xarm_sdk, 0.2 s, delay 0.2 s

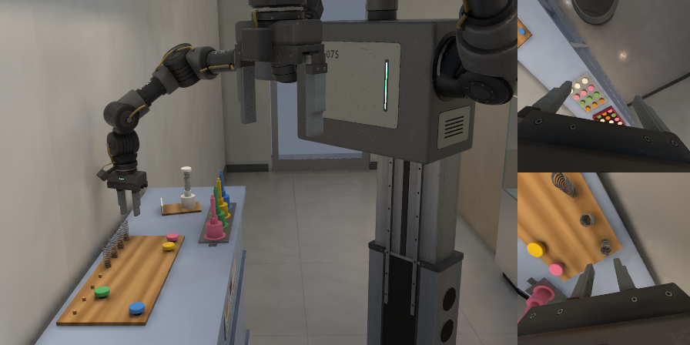R 321 -691 97, 0 0 -100, 44 -90 0, 36. L 577 236 524, 0 0 -100, 0 100 0, 110. Base. Camera 1052 740 657, -63 -73 -28, -75 66 -3
right.set_servo_cartesian([321.3, -690.8, 97.4, -179.8, 0.0, 26.2])
right.set_gripper_position(277)
left.set_servo_cartesian([576.5, 235.6, 524.2, 180.0, 0.0, -180.0])
left.set_gripper_position(850)
base.move(0.0, 0.0, 0.0)

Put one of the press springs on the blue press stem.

right.set_servo_cartesian([344.2, -689.1, 92.2, -180.3, -0.1, 26.7])
left.set_servo_cartesian([575.8, 235.8, 524.3, 180.0, 0.0, -180.0])
base.move(0.1, 0.0, 0.0)
